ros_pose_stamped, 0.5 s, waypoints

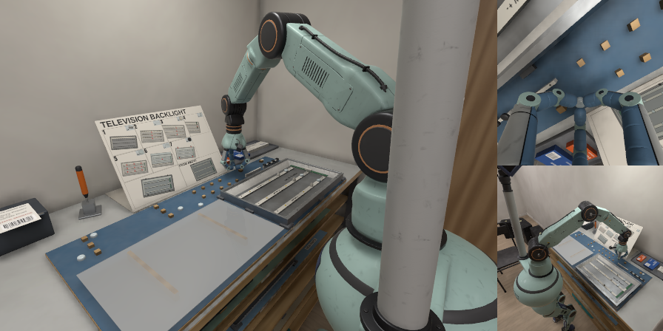R 551 -212 43, 0 0 -100, 91 42 0, 11, tips 0 -14 132, 12 7 132, -12 7 132. Base. Camera -83 498 440, 58 -73 -37, -78 -62 1
pose: {position: {x: 0.5514, y: -0.2116, z: 0.0426}, orientation: {x: 0.540, y: 0.842, z: 0.001, w: 0.002}}
gripper: {position: 0.0111}
thumb: {thumb_x: 0.0000, thumb_y: -0.0136, thumb_z: 0.1319}
index: {index_x: 0.0118, index_y: 0.0066, index_z: 0.1318}
middle: {middle_x: -0.0118, middle_y: 0.0068, middle_z: 0.1318}
base: {forward: 0.0000, left: 0.0000, turn_left: 0.000}

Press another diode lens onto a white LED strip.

pose: {position: {x: 0.3820, y: -0.2433, z: 0.0500}, orientation: {x: 0.540, y: 0.841, z: 0.001, w: 0.000}}
gripper: {position: 0.0000}
thumb: {thumb_x: 0.0000, thumb_y: -0.0087, thumb_z: 0.1285}
index: {index_x: 0.0048, index_y: 0.0027, index_z: 0.1267}
middle: {middle_x: -0.0048, middle_y: 0.0028, middle_z: 0.1267}
base: {forward: 0.0000, left: -0.0002, turn_left: 0.000}
